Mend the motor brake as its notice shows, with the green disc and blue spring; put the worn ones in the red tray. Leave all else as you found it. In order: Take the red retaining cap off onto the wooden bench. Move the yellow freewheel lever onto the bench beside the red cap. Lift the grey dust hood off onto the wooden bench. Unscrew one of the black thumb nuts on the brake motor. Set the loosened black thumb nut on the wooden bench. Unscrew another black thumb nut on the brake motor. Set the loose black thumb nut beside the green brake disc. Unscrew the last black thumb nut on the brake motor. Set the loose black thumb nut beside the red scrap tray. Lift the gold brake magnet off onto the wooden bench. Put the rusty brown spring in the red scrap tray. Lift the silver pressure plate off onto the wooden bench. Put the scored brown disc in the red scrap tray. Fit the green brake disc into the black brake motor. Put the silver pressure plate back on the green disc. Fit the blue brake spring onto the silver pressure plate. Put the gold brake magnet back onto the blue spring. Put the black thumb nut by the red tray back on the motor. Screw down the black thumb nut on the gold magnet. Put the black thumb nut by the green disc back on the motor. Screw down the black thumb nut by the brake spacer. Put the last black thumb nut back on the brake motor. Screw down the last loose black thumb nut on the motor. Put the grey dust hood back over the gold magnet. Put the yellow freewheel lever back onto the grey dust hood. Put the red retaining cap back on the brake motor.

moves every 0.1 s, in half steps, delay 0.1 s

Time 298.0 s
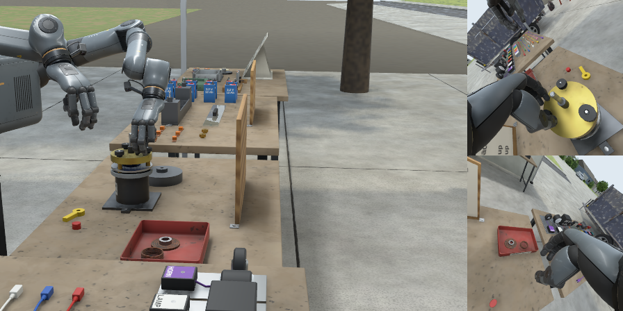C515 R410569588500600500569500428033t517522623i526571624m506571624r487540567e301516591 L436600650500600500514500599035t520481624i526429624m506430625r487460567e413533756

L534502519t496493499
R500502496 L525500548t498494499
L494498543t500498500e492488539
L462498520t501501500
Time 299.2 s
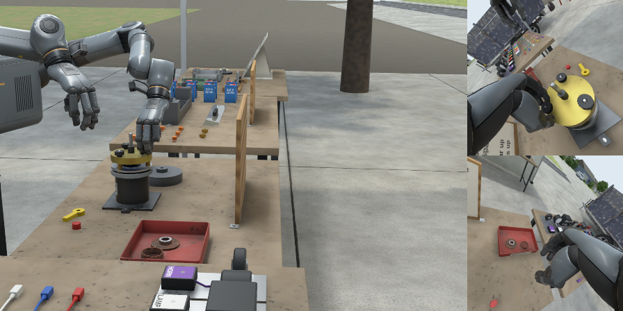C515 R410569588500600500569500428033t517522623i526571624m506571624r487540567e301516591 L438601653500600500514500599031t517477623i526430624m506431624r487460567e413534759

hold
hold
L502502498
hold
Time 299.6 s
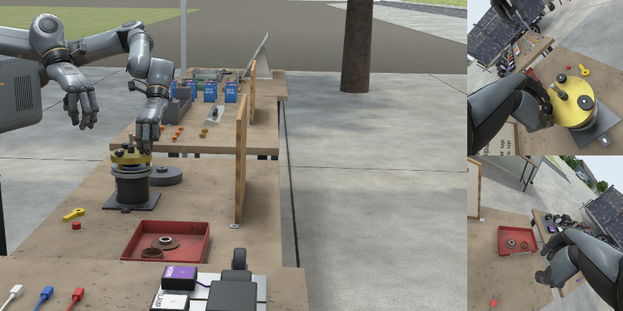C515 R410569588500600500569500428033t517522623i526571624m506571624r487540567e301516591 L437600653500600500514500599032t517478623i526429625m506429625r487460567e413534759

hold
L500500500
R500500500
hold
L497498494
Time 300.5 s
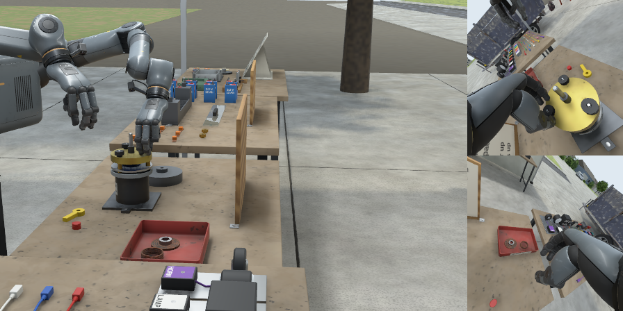C515 R410569588500600500569500428033t517522623i526571624m506571624r487540567e301516591 L438601650500600500514500599035t517481624i526429625m506429625r487460567e414534756

L530500539t500494500e499500526
L511500551e494496545
L477498530t500499500e493488531
L453500513
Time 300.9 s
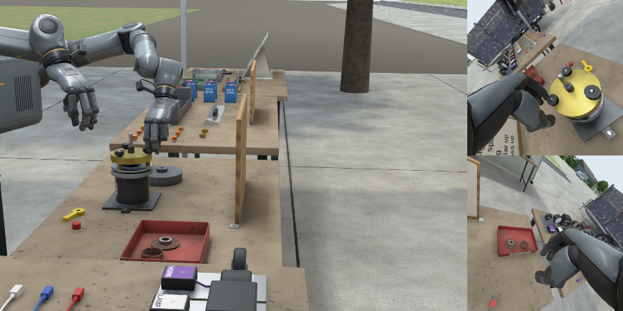C515 R410569588500600500569500428033t517522623i526571624m506571624r487540567e301516591 L442600655501600499514501599033t517477624i526426625m506429625r487460567e413535760

L445502513i499509499
L457502496i499508498
L482502460i500503499m500508498
L507500449i500499500m500506498
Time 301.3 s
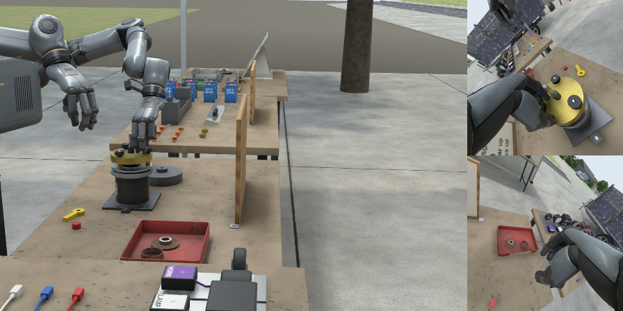C515 R410569588500600500569500427033t517522623i526571624m506571624r487540567e301516591 L433600656501600499514500599033t517477624i526430625m506425626r487460567e412532763

L524502474m500502500
L531500493t499500500m500499500
L535500493e504508482
L535500505t495494499m500499500e503506492
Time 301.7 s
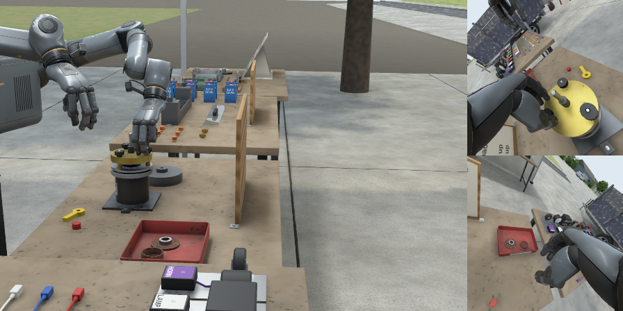C515 R410569588500600500569500428033t517522623i526571624m506571624r487540567e301516591 L436601650500600500514500599035t521481624i526429625m506430624r487460567e414534756

L532500537t497493499e499504528
L511500549t499497499
L477498530t501500500
L453500515
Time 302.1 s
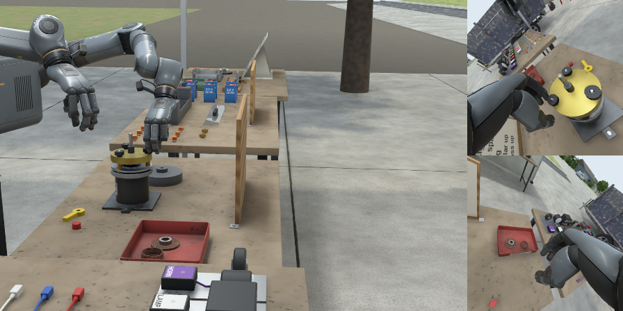C515 R410569588500600500569500428033t517522623i526571624m506571624r487540567e301516591 L443600655501600499514501599032t516476623i526426625m506429624r487460567e413535760

L445502513i499509499
L466502501i499509499
L496504482m500507499
L520502474500486502500i500501500m500508498e503492466
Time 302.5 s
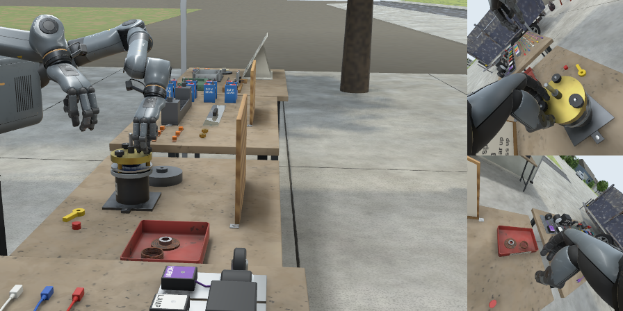C515 R410569588500600500569500427033t517522623i526571624m506571624r487540567e301516591 L435601656501600499514500599034t517477623i526429625m506423626r487460567e412533763

L516502480500458500500i500498500m500506499e486454481
L505500491500438500500m500501500e473426487
L496498498500436500500e466422481
L494498501498438500500m500498500
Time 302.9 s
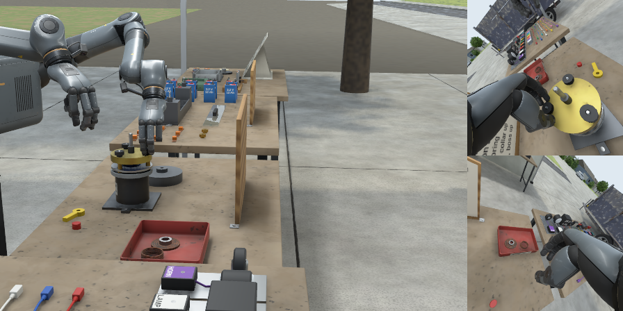C515 R410569588500600500569500428033t517522623i526571624m506571624r487540567e301516591 L438601653500600500486500599030t517477623i526429625m506431624r487460567e410524758

L496500502498442500500e487474493
L500500500500460500500m500499500
hold
hold
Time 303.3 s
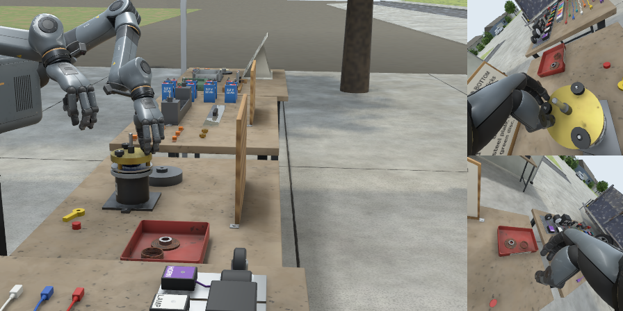C515 R410569588500600500569500428033t517522623i526571624m506571624r487540567e301516591 L437601653500600500449500586032t517477623i526429624m506429624r487460567e406517756

Lt500499500i500501500m500501500
Lt500495500i500504500m500505500
hold
Lt500496500i500504500m500505500
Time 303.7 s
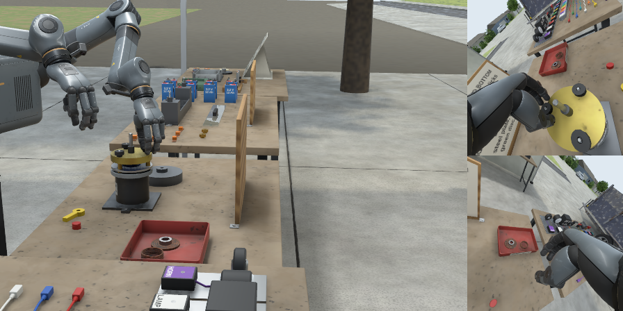C515 R410569588500600500569500428033t517522623i526571624m506571624r487540567e301516591 L437601653500600500448500585029t517476623i526430625m506430624r487460567e406517755

Lt500496500i500504500m500505500
Lt500501500i500504500m500505500
Li500504500m500505500
Li500505500m500499500
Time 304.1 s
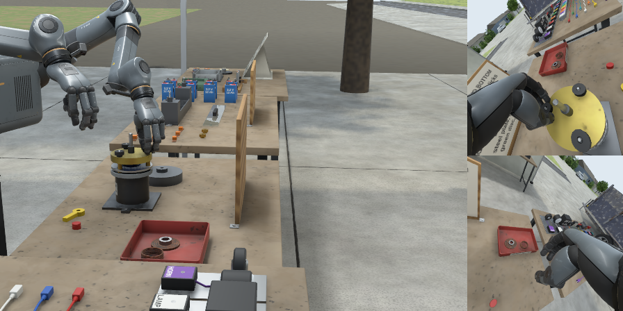C515 R410569588500600500569500428033t517522623i526571624m506571624r487540567e301516591 L437601653500600500448500585020t517473624i525435625m506436625r487460567e406517755

Li500505500m500499500
Lt500496499i500501499m500502499
Lt501485496i500506497m500509497r500500498
Lt502481495i499508497m500510496r500500497
Lt502482495i499509497m500510496
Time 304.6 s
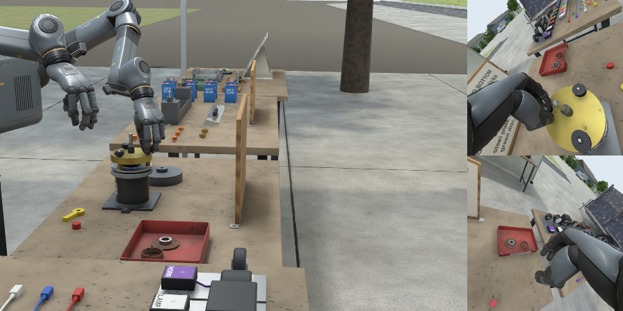C515 R410569588500600500569500428033t517522623i526571624m506571624r487540567e301516591 L437601653500600500448500585017t516472623i525438624m506438624r487460566e406517755

L500500500498520500500t503479494i499510497m500511496r500500497
L500500500500546500500t503476492i499512496m500512495r500500497e507514509
L500500500500558500500t503473490i499514495m500513494e520544520
L500500500500564500500t501478492i499512496m500510495r500500497e533578527
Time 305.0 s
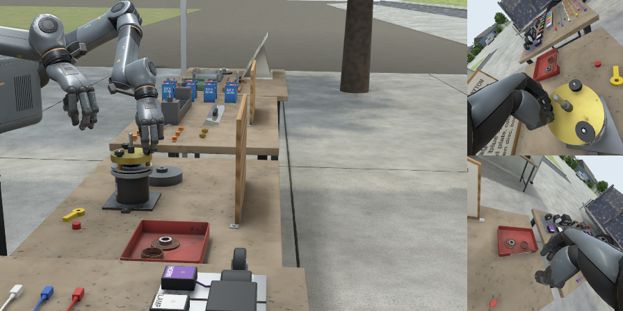C515 R410569588500600500569500428033t517522623i526571624m506571624r487540567e301516591 L437601653500600500468500595015t518471623i525438624m506440624r487460562e407518756

L500500502500568500500t500475491i499513496m500511495
L500500502500572500500t499472489i499515494m500512494r500500497
L498500500502570498500t499470487i499518493m500514493r500499497
L498500500500546498500t498470487
